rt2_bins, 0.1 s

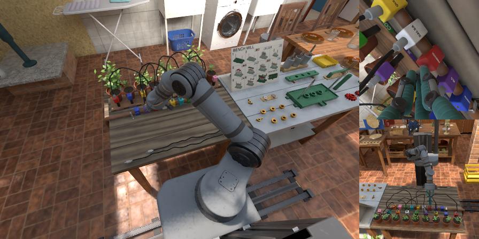R 675 111 85, 65 3 -76, -75 -10 -65, 10. Base. Head -17 54. Camera 6 147 790, 56 -17 -81, -29 -96 0

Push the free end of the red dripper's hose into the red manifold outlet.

0 127 128 125 128 128 128 255 128 128 128 128 128
